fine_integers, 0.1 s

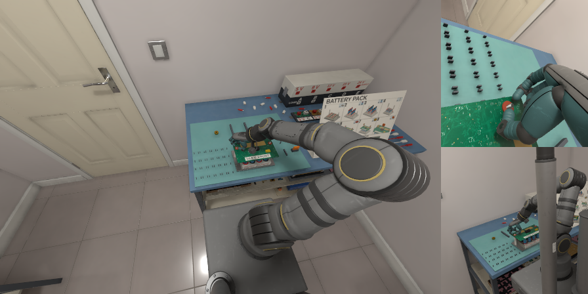R 417 -7 92, 0 5 -100, 77 64 3, 8, tips 15 24 90, 15 53 92, 5 36 55. Base. Camera 13 145 652, 60 -11 -79, -18 -98 0
41673,-697,9164,-13207,-28237,-615,833,1452,2378,9006,1494,5328,9157,546,3614,5533,0,0,0

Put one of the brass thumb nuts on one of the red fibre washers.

41706,-683,11180,-13203,-28225,-624,1057,1457,2329,9014,1495,5491,9156,546,3612,6050,-14,6,0
